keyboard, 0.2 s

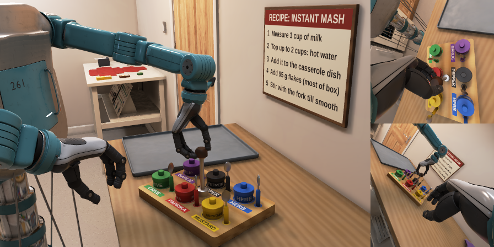R -157 297 568, 24 94 25, 65 -34 68, 28, tips 15 26 125, 24 68 125, 6 69 125. L 23 365 891, 45 88 -15, 88 -47 -13, 27, tips 21 -26 124, 22 -70 125, 6 -66 124. Base. Camera 530, -1 31 95, 100 5 0

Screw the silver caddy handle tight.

R> x1 L> e10 x16 thumb -1 0 0
